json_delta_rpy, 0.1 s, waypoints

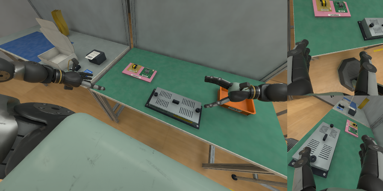R 541 -132 171, -9 91 -41, 88 26 40, 126, tips 0 -75 145, 23 74 147, 0 74 147, -23 74 147. L 333 448 168, 63 -30 -72, -27 -95 16, 126, tips 0 76 145, 23 -74 147, 0 -74 147, -23 -74 147. Base. Head 26 55. Camera 118 43 571, 52 25 -82, 43 -90 1

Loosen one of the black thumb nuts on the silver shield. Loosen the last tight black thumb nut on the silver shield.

{"right": {"position": {"x": 0.2, "y": -5.8, "z": -0.9}, "rotation": {"roll": 0.4, "pitch": 0.0, "yaw": 0.0}}, "left": {"position": {"x": 0.1, "y": -5.6, "z": 2.5}, "rotation": {"roll": 0.4, "pitch": 0.0, "yaw": 0.0}}, "base": {"forward": -0.5, "left": -0.8, "turn_left": 0.0}}
